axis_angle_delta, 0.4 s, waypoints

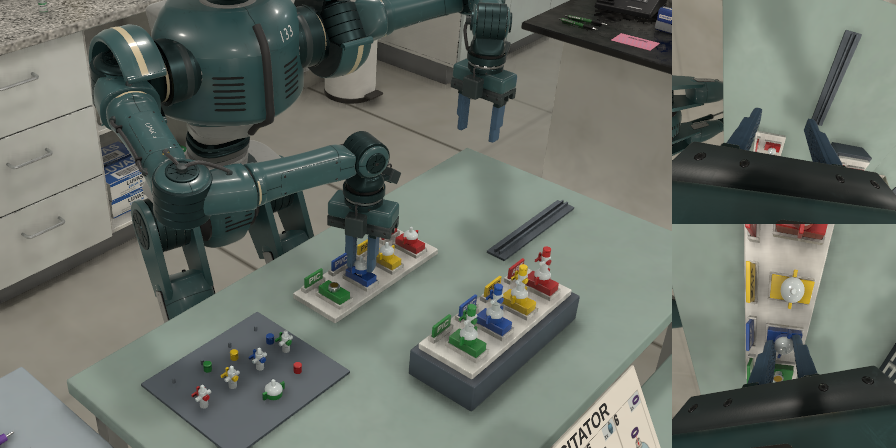R 409 22 54, 1 0 -100, 85 53 0, 25. L 339 344 187, 1 -1 -100, 98 19 0, 60. Base. Camera 1382 -754 946, -67 50 -55, 59 81 1

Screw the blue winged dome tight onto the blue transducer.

right position: 0.0 0.0 -0.2; rotation: 0.01 0.00 -1.00 47.0; gripper: 1.5
left position: 0.0 -0.1 0.0; rotation: 0.14 0.98 0.11 0.5
base: -0.1 0.0 0.0
